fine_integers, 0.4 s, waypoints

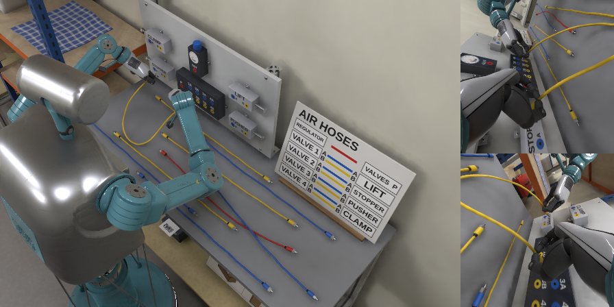R 555 120 137, 45 5 -89, 19 97 16, 0, tips 18 38 106, 19 54 108, 6 45 63. L 556 325 143, 44 5 -90, -18 98 -4, 0, tips 18 -37 106, 20 -53 108, 7 -45 62. Base. Camera -204 -852 1337, 46 44 -77, 69 -72 0
55523,12003,13666,3083,26657,1496,0,1828,3766,10632,1881,5377,10815,649,4453,6262,55592,32452,14312,-2608,26681,69,0,1771,-3743,10620,2043,-5305,10825,654,-4512,6213,0,0,0

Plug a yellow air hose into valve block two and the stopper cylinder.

57254,12785,11033,1717,26778,2041,0,1913,4723,10129,2075,4409,10225,649,4457,6304,57250,32270,11695,-1292,26786,-259,0,1834,-4257,10415,2010,-4756,10510,652,-4516,6206,27,36,1
